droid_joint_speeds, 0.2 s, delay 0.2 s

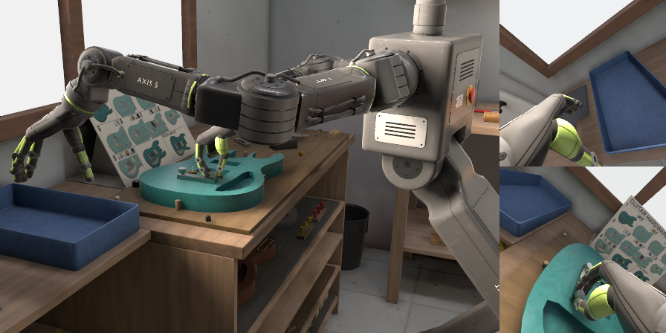R joints 81 -12 -93 79 44 -82 85, 455 198 83, 0 1 -100, 98 19 0, 11, tips 14 33 124, 24 59 125, 6 59 125, -10 43 56, -22 42 51. L joints 69 83 -59 77 72 -65 22, 483 624 183, 0 0 -100, -89 -45 0, 96, tips 15 12 123, 21 -106 124, 4 -106 125, -13 -107 122, -28 -104 102. Torso joints 367. Base. Camera -333 1240 496, 52 -80 -29, -84 -55 1

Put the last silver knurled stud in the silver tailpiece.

[0.00, 0.00, 0.00, 0.00, 0.00, 0.00, 0.00, 0.76, 0.000, -0.027, 0.001, 0.000, 0.028, 0.000, 0.000, 0.027, 0.000, 0.000, -0.006, 0.010, -0.001, -0.005, 0.010, 0.00, 0.00, 0.00, 0.00, 0.00, 0.00, 0.00, 0.00, 0.000, 0.000, 0.000, 0.000, 0.000, 0.000, 0.000, 0.000, 0.000, 0.000, 0.000, 0.000, 0.000, 0.000, 0.000, 0.000, 0.000, 0.000, 0.00]
